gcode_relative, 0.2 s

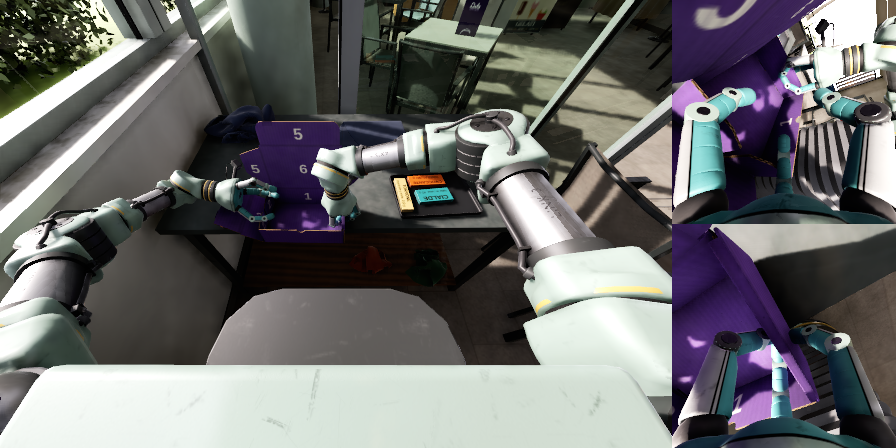R 513 -18 845, 16 -11 -98, -86 -51 -8, 5, tips 0 -12 143, 10 9 143, -7 -3 137. L 537 190 903, -1 -98 -21, 0 -21 98, 74, tips 0 45 146, 38 -22 147, -39 -23 147. Base. Camera 97 1 1401, 58 0 -82, 0 -100 0

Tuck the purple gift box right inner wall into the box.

T1 G91 G1 X0.2 Y0.0 Z1.4 A0.8 B-0.4 C0.1 S9.5
T1 M100 (thumb) 0.0 1.1 0.1
T1 M100 (middle) 2.9 -2.0 -2.9
T2 G91 G1 X0.0 Y0.0 Z0.0 A0.0 B0.0 C0.0 S92.0
T2 M100 (index) 1.0 0.0 -0.6
